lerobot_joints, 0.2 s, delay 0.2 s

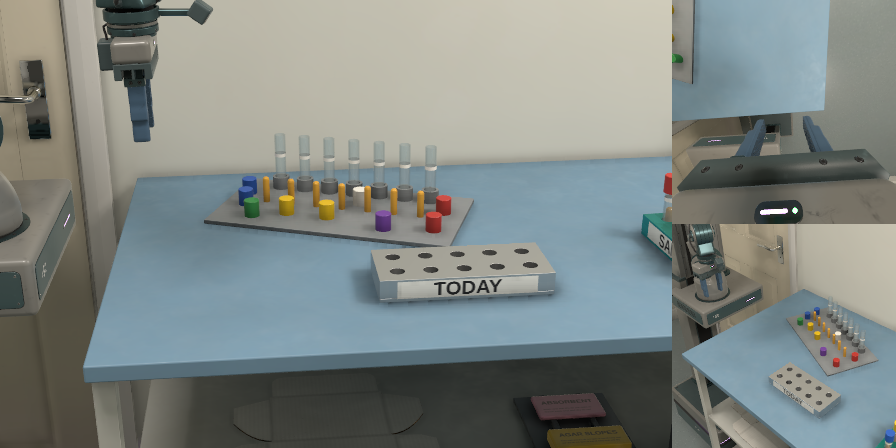R joints -23 -10 -47 123 -8 63 -21, 345 -161 1118, 2 0 -100, 2 -100 0, 53. Torso joints 532. Base. Camera 501 -1449 1492, 7 92 -38, 100 -8 -1
{"j1.pos": -22.7, "j2.pos": -10.5, "j3.pos": -47.0, "j4.pos": 123.2, "j5.pos": -7.9, "j6.pos": 63.1, "j7.pos": -21.3, "grip.pos": 49, "t1.pos": 531.9, "forward.pos": 0.0, "left.pos": 0.0, "turn_left.pos": 0.0}

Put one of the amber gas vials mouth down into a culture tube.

{"j1.pos": -27.1, "j2.pos": 1.2, "j3.pos": -44.0, "j4.pos": 120.3, "j5.pos": 3.7, "j6.pos": 54.3, "j7.pos": -21.6, "grip.pos": 29, "t1.pos": 531.9, "forward.pos": 0.0, "left.pos": 0.0, "turn_left.pos": 0.0}
